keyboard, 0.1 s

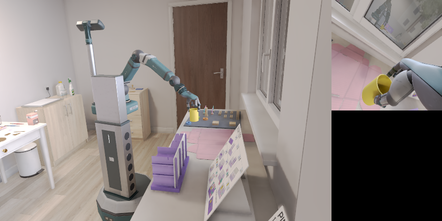R 170 433 1484, 11 99 -8, 80 -14 -58, 36, tips 15 9 125, 15 77 125, 6 45 63. Base. Camera 669, -1 28 96, 100 5 0

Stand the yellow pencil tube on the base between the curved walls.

> x16 B 0 0 -3.4
